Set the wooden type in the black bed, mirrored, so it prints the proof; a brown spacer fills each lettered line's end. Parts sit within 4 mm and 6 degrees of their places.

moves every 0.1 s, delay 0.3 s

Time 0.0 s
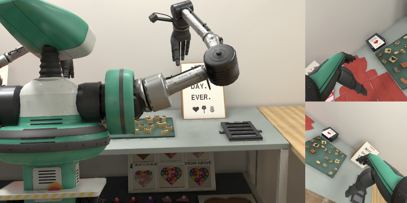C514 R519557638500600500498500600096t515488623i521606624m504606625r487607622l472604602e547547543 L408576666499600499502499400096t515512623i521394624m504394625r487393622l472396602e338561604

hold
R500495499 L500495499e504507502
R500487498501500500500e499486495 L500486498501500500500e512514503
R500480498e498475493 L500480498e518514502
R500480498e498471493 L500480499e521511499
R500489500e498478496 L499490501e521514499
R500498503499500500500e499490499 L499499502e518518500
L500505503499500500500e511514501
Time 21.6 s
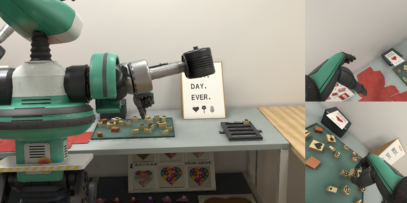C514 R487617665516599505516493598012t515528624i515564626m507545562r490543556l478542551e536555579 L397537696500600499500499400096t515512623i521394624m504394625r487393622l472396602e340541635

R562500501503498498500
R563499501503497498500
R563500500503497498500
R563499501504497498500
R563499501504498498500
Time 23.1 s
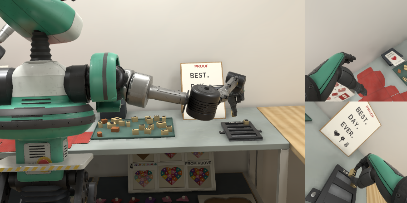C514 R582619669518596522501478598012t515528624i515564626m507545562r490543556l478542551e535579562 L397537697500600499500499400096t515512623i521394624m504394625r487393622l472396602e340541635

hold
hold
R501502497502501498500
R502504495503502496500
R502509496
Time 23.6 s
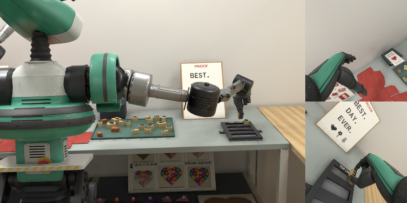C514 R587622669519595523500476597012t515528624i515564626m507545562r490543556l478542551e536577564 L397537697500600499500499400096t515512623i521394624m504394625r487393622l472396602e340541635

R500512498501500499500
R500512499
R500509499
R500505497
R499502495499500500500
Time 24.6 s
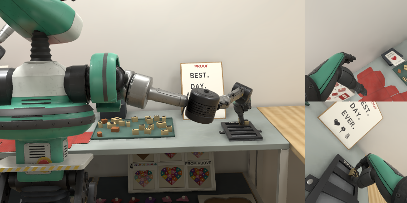C514 R587628667523595523500476597011t515530624i515566626m507545562r490543556l478542551e535581562 L397537697500600499500499400096t515512623i521394624m504394625r487393622l472396602e340541635

R505499501
R505500500499500501500
R504500500
R503500499
hold
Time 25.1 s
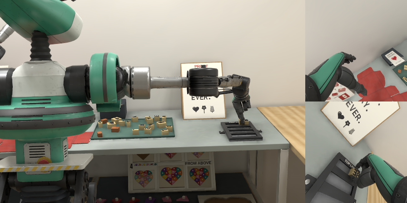C514 R588629668523597503501497600011t516529624i516565626m507545562r490543556l478542551e537564573 L396537697500600499500499400096t515512623i521394624m504394625r487393622l472396602e340541635

hold
hold
Rt501505499i501493498
R500500500t500499500i500499500
Ri500501500
R500499500t500499500i500502500
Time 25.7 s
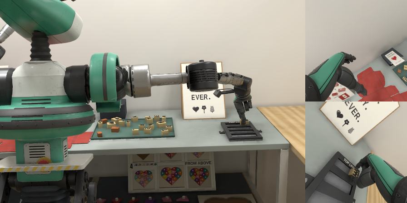C514 R589629668522598503500497600011t516529624i516565625m507545562r490543556l478542551e537562575 L397537697500600499500499400096t515512623i521394624m504394625r487393622l472396602e340541635

R500498499t500498500i500502500
R500496500t500497500i500502500
R499492500t500493500i500506500m500499504r500499504l501498502
R496487500500500501500m500499506l500499503
R489484499500503502500m499500507r500498507l500498505
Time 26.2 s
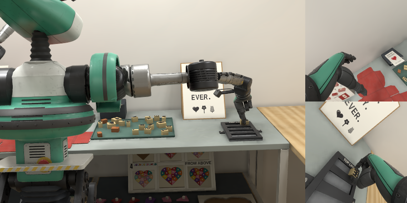C514 R589629668522598503500497600015t516527624i515568626m507545562r490543556l478542551e537562575 L397537697500600499500499400096t515512623i521394624m504394625r487393622l472396602e340541635

R484480499500506501500m499500506
R475483498499512501500m500500505r500501503
R462491496499519501500r500500502l501500502
R451498494499526501500m500500502r500500502
R443500493500531501500l500500502e497510486
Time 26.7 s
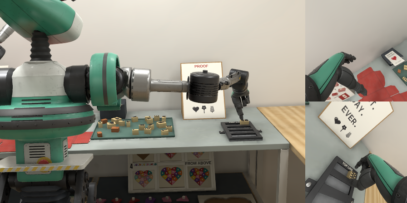C514 R585622668521598502505497600024t515520624i515574626m506544570r490541563l478540556e537571569 L397537697500600499500499400096t515512623i521394624m504394625r487393622l472396602e340541635

R439500494500534501500r500499501
R437501494500535502500l500500501
R437501494499535502500
R437501493499534502500
R439501491499535502500
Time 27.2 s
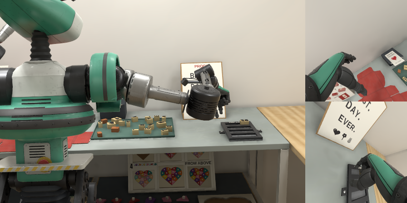C514 R560619664518598493552497586024t515520624i515574626m506544574r490541565l478539559e535579562 L397537696500600499500499400096t515512623i521394624m504394625r487393622l472396602e340541635

R440501490500535502500e490426555
R439501490500536502500e479438560
R436502491499535502500e472456561
R438501492499534502500
R442501492500533502500
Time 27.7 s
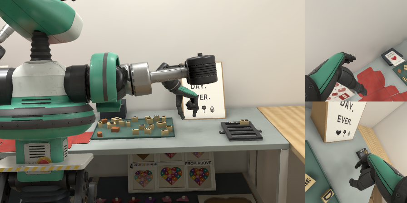C514 R528618660508599487592497538024t515520624i515574626m506544574r490540566l478539559e535553580 L397537697500600499500499400096t515512623i521394624m504394625r487393622l472396602e340541635

R450503493500530502500
R460508494499524502500
R471511495499518502500
R482511496499512502500
R491508498499507501500
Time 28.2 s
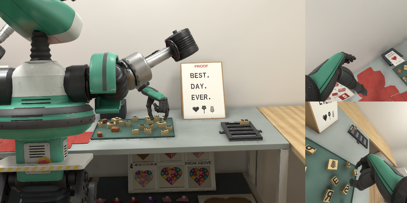C514 R497619655499599487598499479024t515520624i515574626m506544574r490540566l478539559e521538606 L396537697500600499500499400096t515512623i521394624m504394625r487393622l472396602e340541635

R496504499
hold
hold
R500500499
R500504498t500505500i500494500
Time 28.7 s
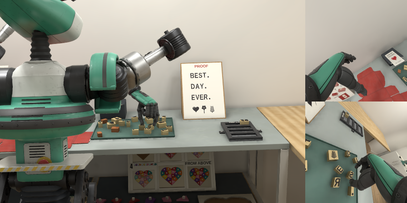C514 R489623654495599487592499460024t515520624i515574626m506544574r490540566l478539559e515538613 L397537697500600499500499400096t515512623i521394624m504394625r487393622l472396602e340541635

R499513496501499501500t500510500
R499516496502499500500t499506500i499494499
R499513498501499500500t500503500i500494499
R499508499t500499500i500499500
Rt500504499i500496499
Rt501509498i501491498m500500497r500500497l501500498
